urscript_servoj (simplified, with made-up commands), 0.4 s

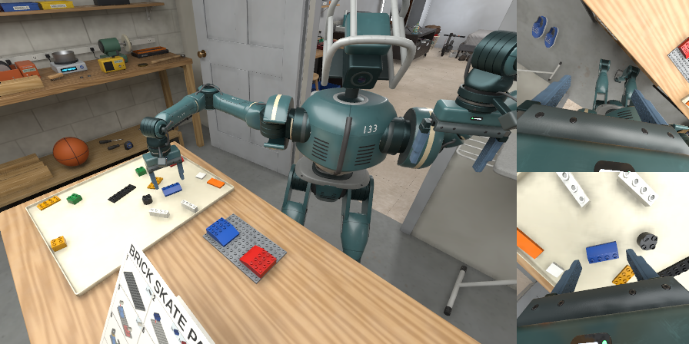R joints 84 117 -82 111 -86 92 -56, 224 -564 57, -1 0 -100, 76 -65 -1, 82. L joints -18 135 62 111 -37 100 -122, 296 192 321, 0 0 -100, 0 -100 0, 110. Torso joints 267. Base. Camera 825 -71 626, -77 -21 -60, -26 97 0
right: servoj([1.4618, 2.0357, -1.4345, 1.9313, -1.5088, 1.5980, -0.9696])
right: rq_move(66)
left: servoj([-0.3223, 2.3607, 1.0894, 1.9340, -0.6422, 1.7489, -2.1210])
left: rq_move(0)
set_torso([0.267])
set_base([0.000, 0.000, 0.0000])

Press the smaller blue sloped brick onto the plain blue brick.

right: servoj([1.4633, 2.0458, -1.4904, 1.9482, -1.5319, 1.5351, -0.9564])
left: servoj([-0.3226, 2.3600, 1.0889, 1.9363, -0.6429, 1.7472, -2.1203])
set_base([0.000, 0.000, -0.0001])
